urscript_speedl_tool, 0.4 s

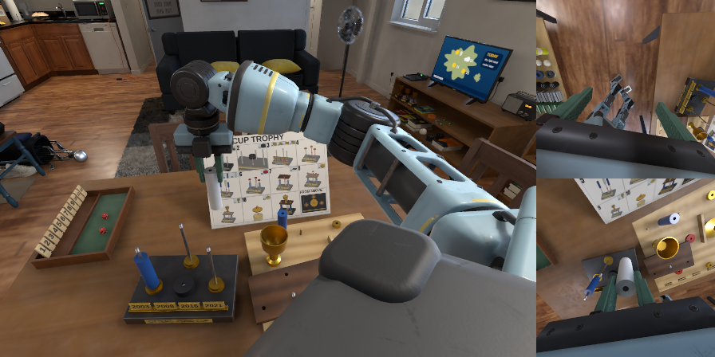R -130 354 483, 1 100 0, 100 -1 1, 28. L -350 214 -110, -1 100 -1, 7 1 100, 110. Base. Head -46 37. Camera 1415, 0 60 80, 100 0 0

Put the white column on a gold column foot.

speedl(in_tool([-0.067, -0.184, 0.037, 0.00, 0.00, 0.00]), a=5) # right
rq_move(255) # right
speedl(in_tool([0.000, 0.000, 0.000, 0.00, 0.00, 0.00]), a=5) # left
rq_move(0) # left
set_base([0.000, 0.000, 0.000])
set_head([0.00, 0.00])
